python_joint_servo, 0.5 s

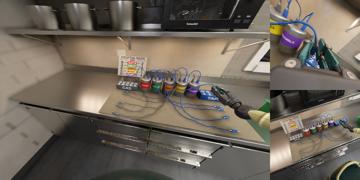R joints 141 85 23 110 -54 20 127, 800 -559 174, 98 18 0, 17 -94 30, 18. Torso joints 661. Base. Camera 136 4 605, 80 11 -60, 13 -99 0
arm.servo_j([2.457, 1.481, 0.407, 1.913, -0.949, 0.350, 2.211])
arm.gripper.move(0.018)
torso.move(0.661)
base.move(0.000, 0.000, 0.000)

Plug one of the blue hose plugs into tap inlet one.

arm.servo_j([2.209, 1.298, 0.541, 1.755, -1.182, 0.453, 2.857])
arm.gripper.move(0.000)
